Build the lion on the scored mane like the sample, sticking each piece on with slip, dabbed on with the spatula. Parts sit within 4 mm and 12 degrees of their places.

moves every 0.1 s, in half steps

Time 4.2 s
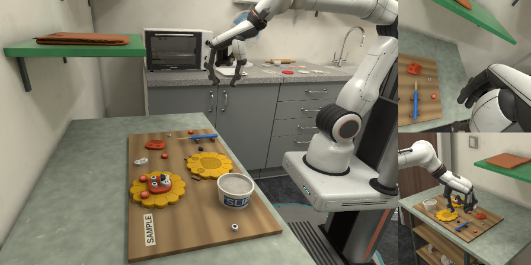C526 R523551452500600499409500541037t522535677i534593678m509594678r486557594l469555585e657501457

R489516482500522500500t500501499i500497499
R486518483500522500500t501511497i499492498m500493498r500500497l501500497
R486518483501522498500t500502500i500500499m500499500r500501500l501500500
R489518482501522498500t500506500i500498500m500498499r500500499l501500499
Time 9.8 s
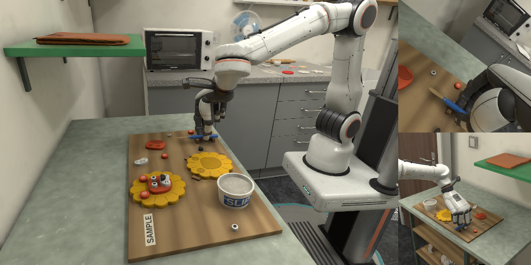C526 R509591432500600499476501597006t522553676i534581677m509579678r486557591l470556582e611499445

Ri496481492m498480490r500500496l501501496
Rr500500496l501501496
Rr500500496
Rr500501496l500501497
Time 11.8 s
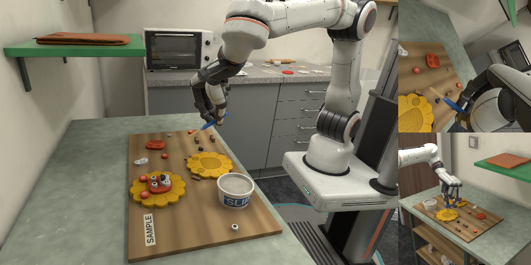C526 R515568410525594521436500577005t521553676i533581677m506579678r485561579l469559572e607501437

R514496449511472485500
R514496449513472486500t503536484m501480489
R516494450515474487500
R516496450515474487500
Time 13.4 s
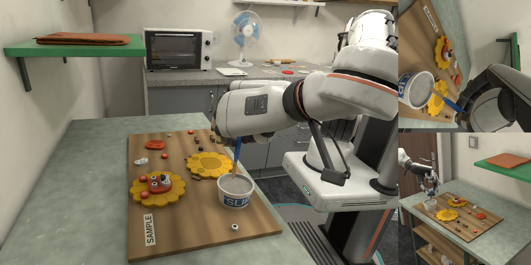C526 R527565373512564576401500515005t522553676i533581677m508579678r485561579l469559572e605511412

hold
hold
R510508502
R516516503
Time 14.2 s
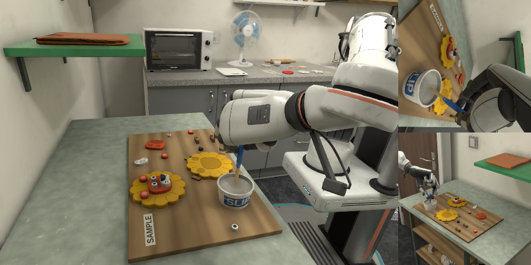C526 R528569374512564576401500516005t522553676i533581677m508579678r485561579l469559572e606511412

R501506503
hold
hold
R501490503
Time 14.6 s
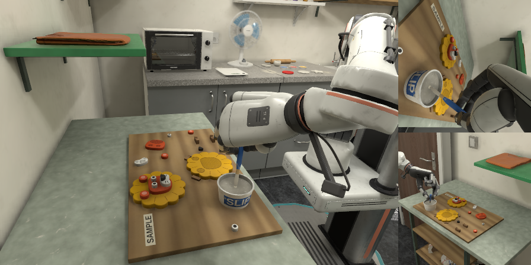C526 R529570374512564576401500516005t522553676i533580677m508579678r485561579l469559572e606511412

R501482503
R501476503
R500474504
R491476516t502536484i497482493m499479488
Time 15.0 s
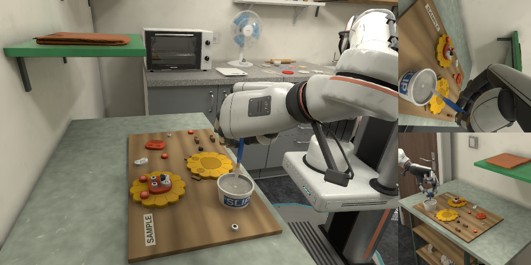C526 R528565374512565575401500515005t522553676i533580677m509579678r485561579l469559572e606510413

R478482530
R465492548
R455496561
R449500569
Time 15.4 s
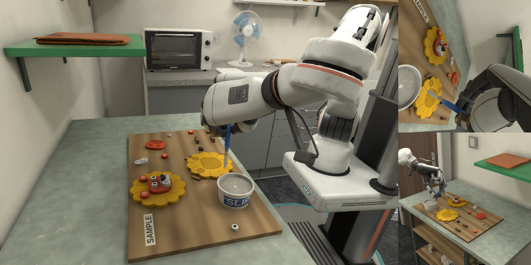C526 R519564385512564576401501516005t521552676i534579677m514579678r485561579l469559572e605508418

R448506571
R454518563
R464530552497498501500t504537484i497485494
R479536532
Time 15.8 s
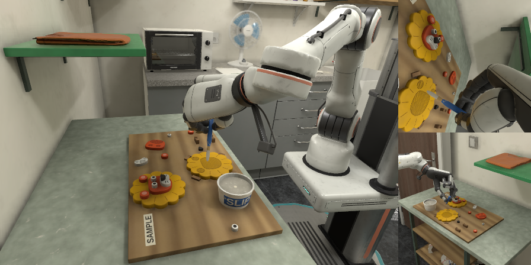C526 R510569397513565575401501516005t521552676i534579677m514579678r485561579l469559572e603506423

R491534516
R498520504
hold
hold
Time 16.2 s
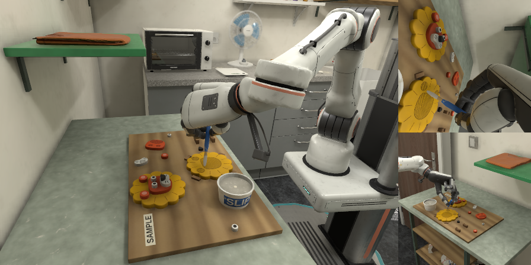C526 R509573398512565575401501515005t521552676i534579677m514579678r485561579l469559572e603506424

R495506502t505538483m493478487
R486514502
R488516503
R497510503
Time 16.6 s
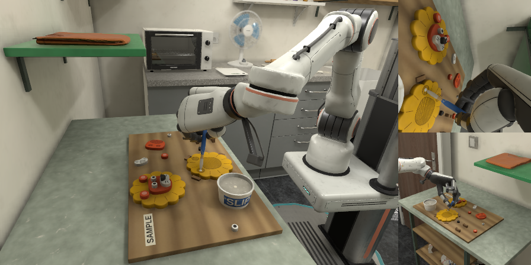C526 R507575398512565575401501515005t521552676i534579677m514579677r485561579l469559572e601507423

R502504501
Rt506538483i497486494m493477487
R502490501
R504482506
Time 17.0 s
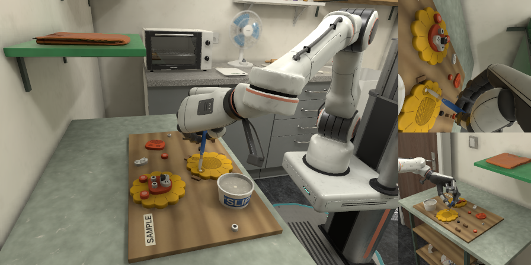C526 R507575398512565575401500515005t522552676i534579677m512578677r485561579l469559572e601507423

R511478514
R518482523
R522488530
R523496532
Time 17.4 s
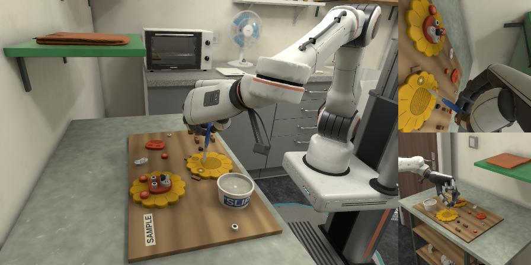C526 R511572403512565575401500515005t522552676i534579677m512578677r485561579l469559572e605504427

R523500532
R521504527
R514510517
R508516510t507538483
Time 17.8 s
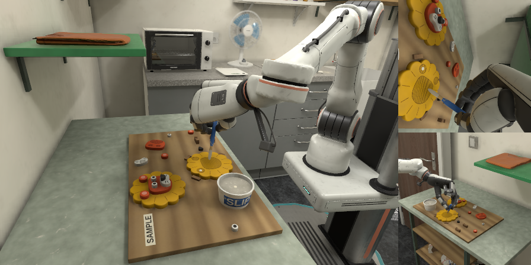C526 R514574408512565575401500515005t522552676i534579677m512578677r485561579l469559572e608502431

R504514506
R501510503
R501504503
R501500503
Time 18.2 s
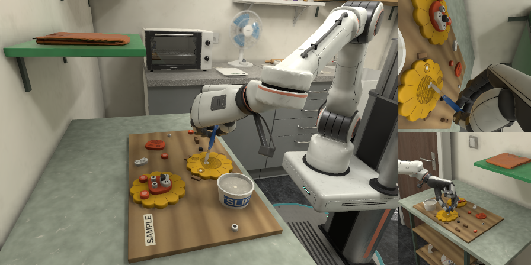C526 R514576408512565575401500515005t526552676i534580677m512576676r485561579l469559572e608502431

R501490503
R499482502t501539483m495481489
R488478508
R476482513
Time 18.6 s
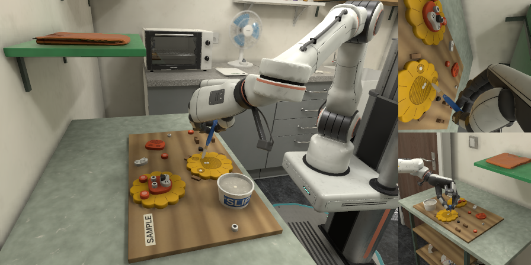C526 R512573409512565575401500515005t527551677i534580677m513575676r485561579l469559572e608502431

R470490517
R468496517
R468500517
R471504516t499539482
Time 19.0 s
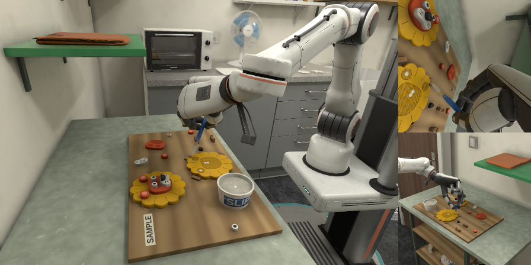C526 R505572412512565575401501515005t527551677i534580677m512575676r485561579l469559572e605503431

R482510511
R492514507
R498514504
R501512503t498539483i497485495
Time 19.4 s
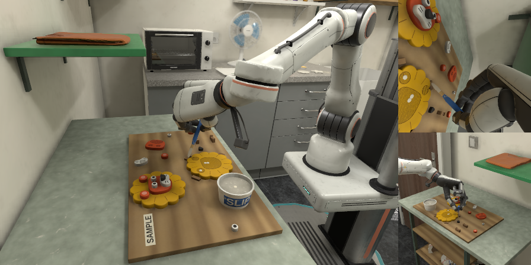C526 R503575413512565575401500515005t527551676i534580677m512575676r485561579l469559572e603504430

hold
hold
hold
R493480501
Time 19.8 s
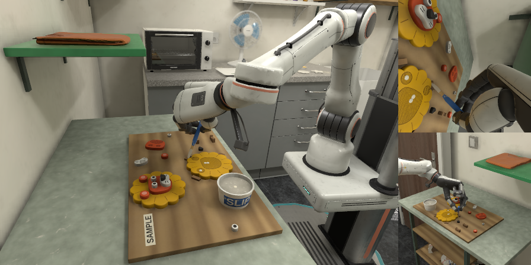C526 R503576413512565575401500515005t527551677i535580678m512575676r485561579l469559572e603504430

R478464499
R450466495
R423478492t497539483i496486494m495482490
R404490490
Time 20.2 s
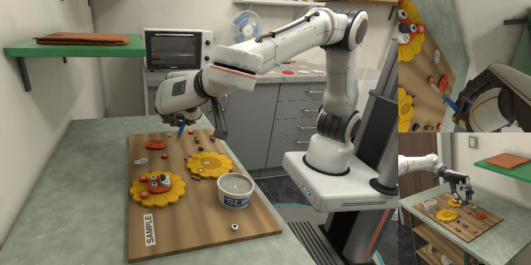C526 R490569411512565575401501516005t527551677i534580678m513575676r485561579l469559572e597508427

R401496491
R407500491501498503500
R416502493
R439510494
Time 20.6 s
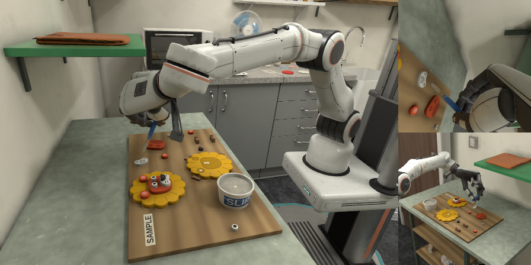C526 R470570408513565575401501516005t526551677i534580678m513575676r485561579l469559572e581520419

R462518496
R484512497t496539482
hold
hold
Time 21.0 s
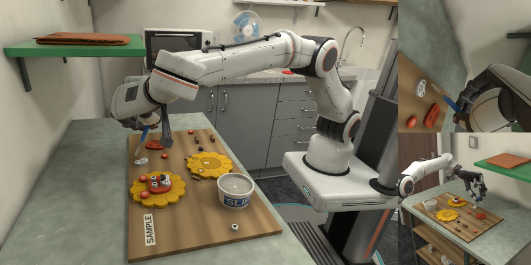C526 R466572408512565575401500515005t526551677i534580678m512575676r485561579l469559572e577524417

hold
R521508498
R537516497
R529514498
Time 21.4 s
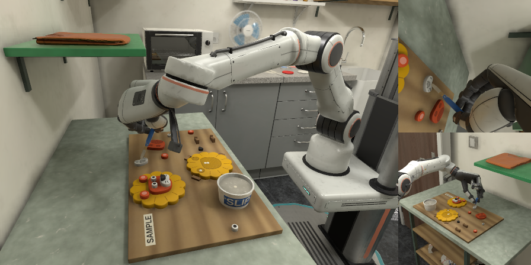C526 R471575407511565575401500515005t526551677i534580677m512575676r485561579l469559572e580521418

R510510502
R501506503t495539483i498487495m495482491
hold
hold
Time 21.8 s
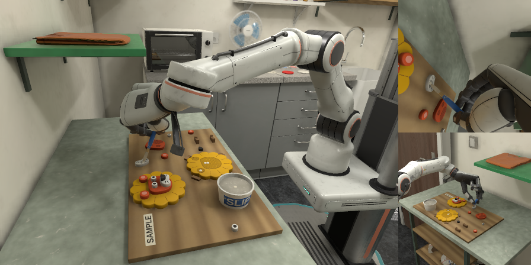C526 R471576407511565575401500515005t525552677i535580677m512576677r485561579l469559572e581520418

hold
R501480512
R504464526
R505466553
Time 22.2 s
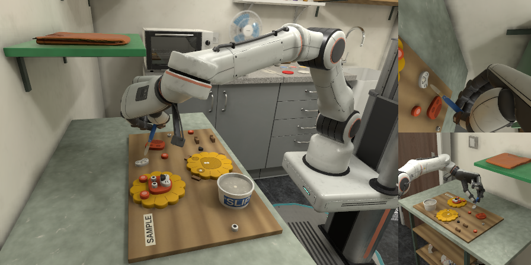C526 R472572411511565575401500515005t525551677i535580677m512576677r485561579l469559572e582519420

R506480575
R506492584
R509498578
R506506560
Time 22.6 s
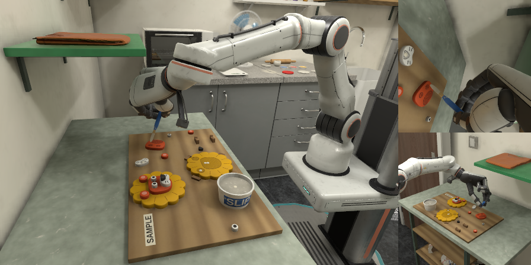C526 R473571428511565575401500515005t525552677i535580677m512576677r485561579l469559572e587512429

R504512539
R503510519
hold
hold
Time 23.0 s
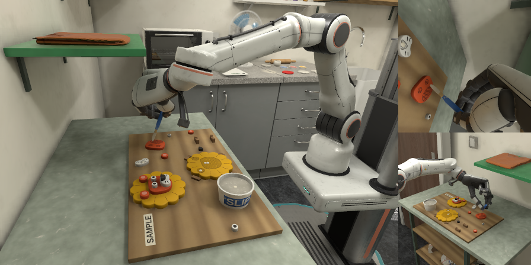C526 R473572431511565575401500515005t525552677i535580677m512576677r485561579l469559572e588510431

R497506501t495539482i497488495
R493514501
R495516502
R499510502
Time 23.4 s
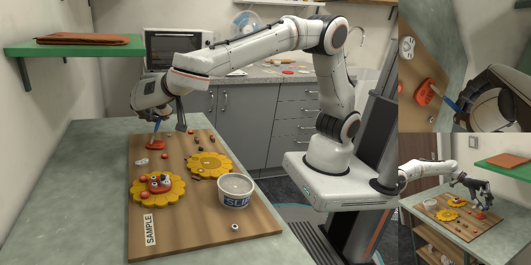C526 R471576431511565575401500515005t525552677i534580677m512576677r485561579l469559572e587511430

R501504503
R501498503
R503490503
R504482502
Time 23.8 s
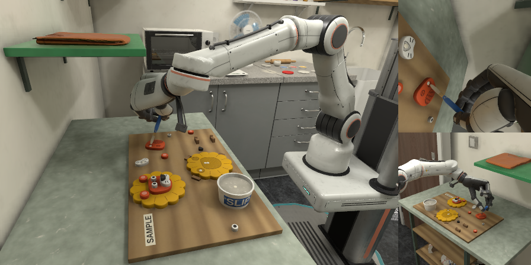C526 R472575431511565575401500515005t525552677i534580677m512576677r485561579l469559572e587511430

R508478501
R517482501
R527490499
R531500499
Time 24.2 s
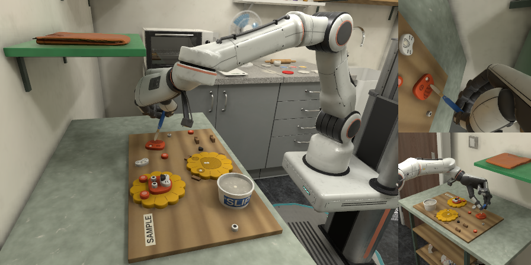C526 R476572431511565575401500515005t525552677i534580677m512576677r485561579l469559572e590509431

R524510500
R511516500
R504514502
R502510501500502500500
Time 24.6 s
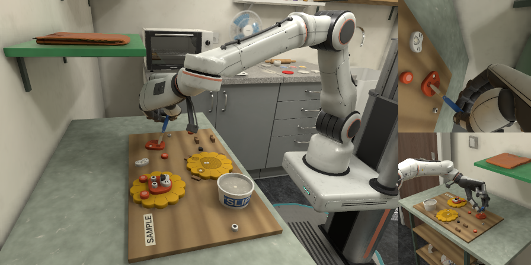C526 R478575431511565575401500515005t525552677i534580677m512576677r485561579l469559572e592508432

R502504501
hold
R503490503
R502482505
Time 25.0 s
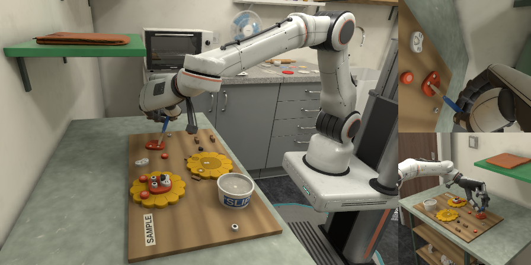C526 R478575431512565575401500515005t525552677i534580677m512576677r485561579l469559572e591508432

R498478510
R494482517
R491492529
R491500535
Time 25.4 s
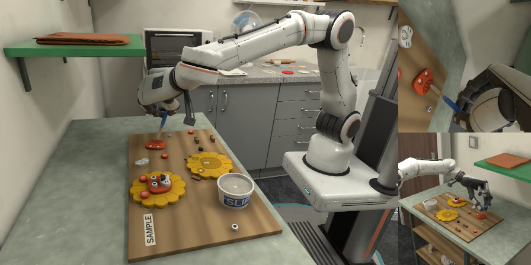C526 R476572435512565575401500516005t525552677i534580677m512576677r485561579l469559572e591508433

R493508525
R500514511
R501516503
R501510503
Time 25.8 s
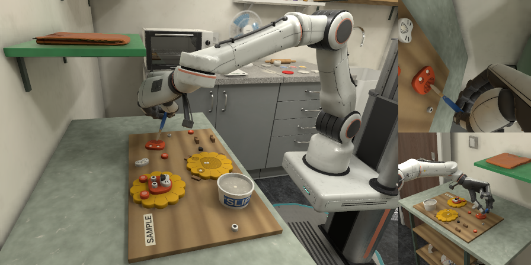C526 R475576437512565575401500516005t525552677i534580677m512576677r485561579l469559572e591508434

R501504503
hold
hold
hold
R506480501497504501500
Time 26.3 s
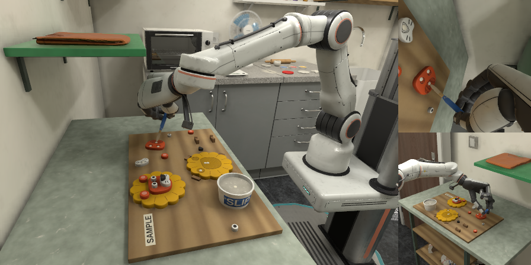C526 R475576437512565575401500516005t525552677i534580677m512576677r485561579l469559572e591508434

R513466501492510503500
R522472501485518504500
R525492503480524504500
R528502502478526505500
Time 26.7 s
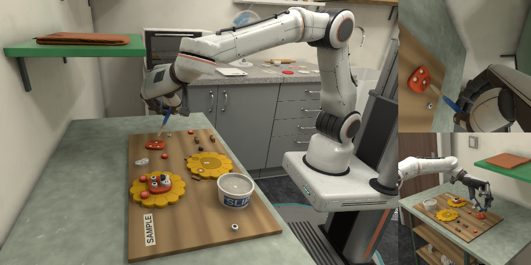C526 R479572437518573566404499528005t525552677i534580677m512576677r485561579l469559572e592507435

R532502501477528507500
R534502502479528508500
R534504502478530510500
R534504502478530510500
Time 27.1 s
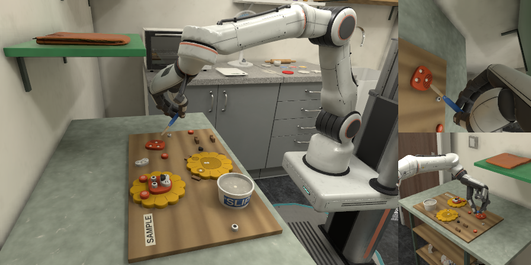C526 R487574436525584548412499548005t525552677i534580677m512576677r485561579l469559572e594505437

R534502502480528511500
R534504502481528513500
R536504503481528513500
R537504501483528514500
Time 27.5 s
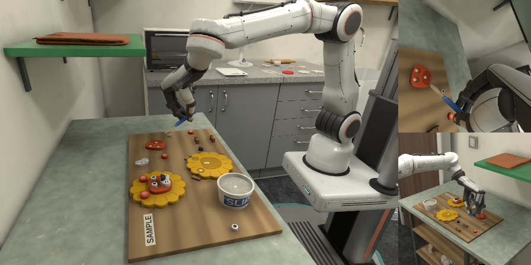C526 R494575435525593528425500566005t525552677i534580677m512576677r485561579l469559572e600503441

R537504501484530517500
R538504499484528517500
R539504500484528517500
R538504499486528518500
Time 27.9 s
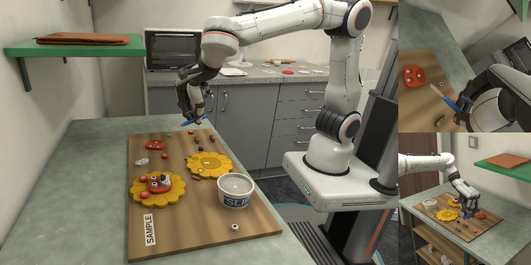C526 R502577433516598512441500581005t525552677i534580677m512576677r485561579l469559572e608500444

R538506499487528518500
R538514499490526517500
R535524500490526517500t494540481m495482490
R522534499492518512500
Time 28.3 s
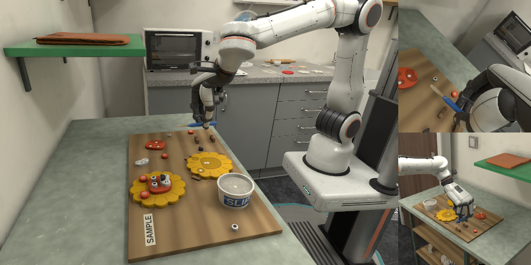C526 R509581432502600501459500591005t524552676i534580677m511577677r485561579l469559572e617498448

R512538499498508505500t495540482m496482491
R504526500t497539482m499483492
hold
hold
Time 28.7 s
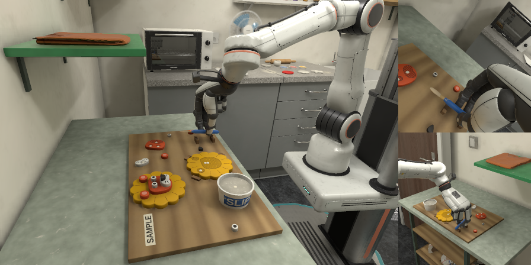C526 R510586432500600500463500593005t517554675i534580677m508581679r485561579l469559572e617497448

R502476501499498497500t502536484m499478489
R501454498501496494500t509525488i497490496m499481490
R499448488506488487500i497490496
R498466484507486484500t505493505i501505504m500496500r501496514l501496512
